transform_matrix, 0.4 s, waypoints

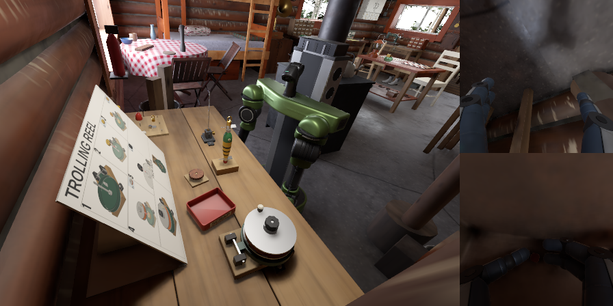R 131 -562 29, -65 10 -75, -14 96 25, 18, tips 0 -18 130, 12 17 131, -12 17 131. L 307 471 334, 21 17 -96, -66 75 -1, 126, tips 0 75 145, 12 -74 147, -12 -74 147. Base. Camera 878 676 1318, -49 -65 -59, -83 55 9
right matrix: -0.745 -0.144 -0.651 0.131 -0.273 0.957 0.101 -0.562 0.608 0.253 -0.752 0.029; gripper: 0.018; thumb: 0.000 -0.018 0.130; index: 0.012 0.017 0.131; middle: -0.012 0.017 0.131
left matrix: -0.720 -0.663 0.205 0.307 -0.640 0.748 0.174 0.471 -0.269 -0.006 -0.963 0.334; gripper: 0.126; thumb: 0.000 0.075 0.145; index: 0.012 -0.074 0.147; middle: -0.012 -0.074 0.147
base: 0.000 0.000 0.000

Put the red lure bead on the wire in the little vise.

right matrix: -0.744 -0.107 -0.660 0.130 -0.240 0.964 0.115 -0.561 0.624 0.244 -0.743 0.012; middle: -0.012 0.016 0.131
